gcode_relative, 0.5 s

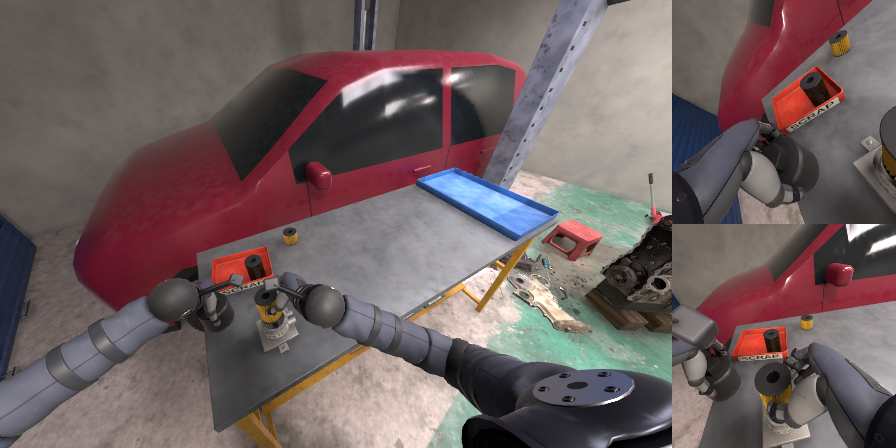R 497 0 149, 22 62 -76, 95 -32 1, 45, tips 17 18 124, 22 80 125, 3 76 125, -12 72 122, -27 74 109. L 558 149 109, 0 0 -100, -100 -10 0, 69, tips 16 -6 125, 21 -90 125, 5 -90 125, -12 -84 122, -28 -85 109. Base. Camera 130 -31 657, 73 -29 -62, -36 -93 0

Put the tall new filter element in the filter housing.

T1 G91 G1 X-0.2 Y-0.5 Z-49.2 A0.0 B0.0 C0.0 S30.1
T1 M100 (thumb) -1.0 0.4 -0.7
T1 M100 (middle) 1.5 0.0 -0.1
T2 G91 G1 X0.0 Y0.0 Z0.0 A0.0 B0.0 C0.0 S53.7
